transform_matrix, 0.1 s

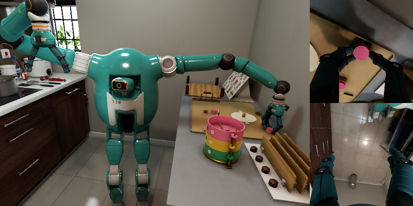R 288 -301 357, 0 0 -100, 0 100 0, 126, tips 0 -75 146, 12 74 147, -12 74 147. L 242 786 31, 0 0 -100, 99 13 0, 31, tips 0 25 145, 12 -24 146, -12 -21 146. Base. Camera 1104 70 519, -93 9 -36, 8 100 3
right matrix: -1.000 0.001 -0.002 0.288 0.001 1.000 -0.003 -0.301 0.002 -0.003 -1.000 0.357; gripper: 0.126; thumb: 0.000 -0.075 0.146; index: 0.012 0.074 0.147; middle: -0.012 0.074 0.147
left matrix: -0.132 0.991 -0.002 0.242 0.991 0.132 0.001 0.786 0.001 -0.001 -1.000 0.031; gripper: 0.031; thumb: 0.000 0.025 0.145; index: 0.012 -0.024 0.146; middle: -0.012 -0.021 0.146
base: 0.000 0.000 0.000

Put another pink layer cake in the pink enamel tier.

right matrix: -1.000 0.001 -0.002 0.288 0.001 1.000 -0.003 -0.301 0.002 -0.003 -1.000 0.356
left matrix: -0.132 0.991 -0.002 0.243 0.991 0.132 0.001 0.785 0.001 -0.001 -1.000 0.038; gripper: 0.016; thumb: 0.000 0.021 0.144; index: 0.012 -0.020 0.145; middle: -0.012 -0.018 0.145
